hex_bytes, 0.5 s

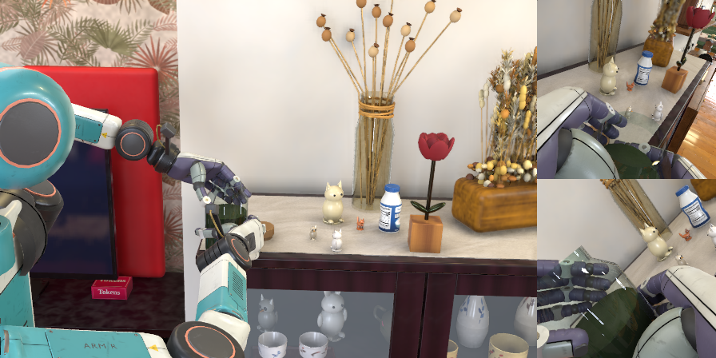R -76 518 1228, -50 21 84, 86 0 51, 93, tips 15 -12 121, 21 105 118, 4 106 122, -13 107 119, -28 103 98. L -73 462 1225, 56 67 -49, -65 0 -76, 79, tips 15 -3 123, 21 -99 121, 4 -94 123, -12 -94 120, -28 -93 103. Camera 579, 1 32 95, 100 -2 0

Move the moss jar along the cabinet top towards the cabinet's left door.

8008008008008008001FA80383D8017FF8157F980176C8028017897F780C79C83780080080080080080050F800800800800800800800800800800800800800800800
